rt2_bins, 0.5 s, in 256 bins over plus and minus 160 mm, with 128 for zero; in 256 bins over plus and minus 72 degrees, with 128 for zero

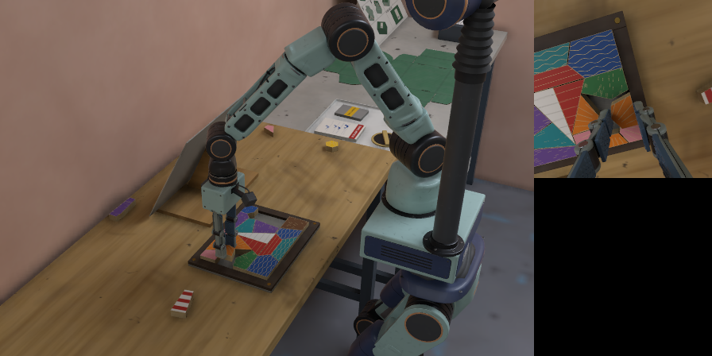R 394 272 67, 1 0 -100, 0 100 0, 33. Base. Camera -300 1390 1086, 39 -75 -54, -89 -46 -1

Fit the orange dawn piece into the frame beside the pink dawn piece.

0 129 127 124 128 128 129 204 128 128 128
